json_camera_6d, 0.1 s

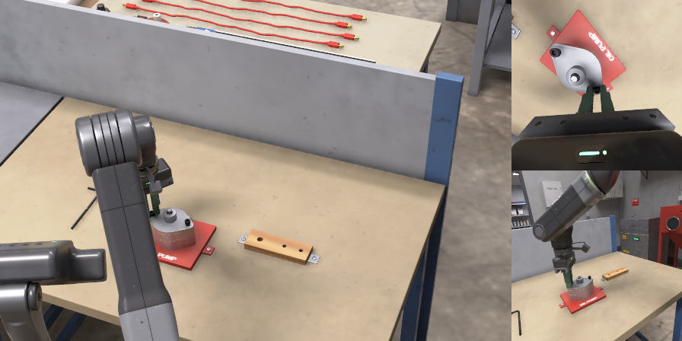R -238 91 1944, 5 74 67, -87 36 -33, 12. Base. Camera 1443, -5 -74 -67
{"arm": {"position": [-0.238, 0.091, 1.944], "rotation": [0.489, 0.569, -0.661, -0.871, 0.360, -0.334], "gripper": 0.012}, "base": [0.000, 0.000, 0.000]}

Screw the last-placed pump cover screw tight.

{"arm": {"position": [-0.239, 0.091, 1.944], "rotation": [0.488, 0.568, -0.662, -0.871, 0.360, -0.334], "gripper": 0.022}, "base": [0.000, 0.000, 0.000]}
